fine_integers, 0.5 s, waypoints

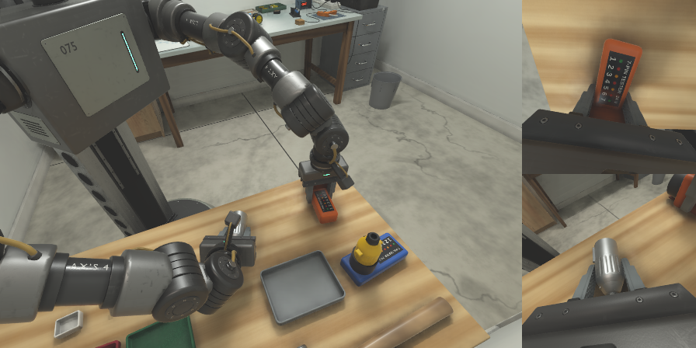R 506 -129 23, -29 77 -57, 94 35 0, 44. L 663 58 18, 0 0 -100, -83 -56 0, 46. Camera 733 -404 554, -33 63 -70, 91 40 -7
50649,-12902,2273,-12857,-18569,-6688,4391,66325,5845,1811,-27700,14799,-56,4582

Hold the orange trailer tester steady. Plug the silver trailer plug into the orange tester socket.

50616,-12940,3822,-12915,-18506,-6664,3391,66189,5747,4846,-28161,14046,-11,3546
